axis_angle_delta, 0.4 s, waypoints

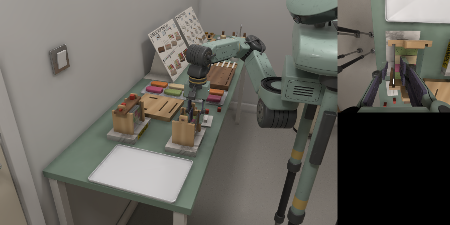R 507 7 117, 1 1 -100, 100 0 1, 30. Base. Camera 287 972 694, 28 -83 -49, -95 -32 0

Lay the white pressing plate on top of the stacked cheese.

position: -0.1 -1.5 5.0; rotation: -0.02 -0.17 0.99 0.3
base: 0.0 0.0 0.0
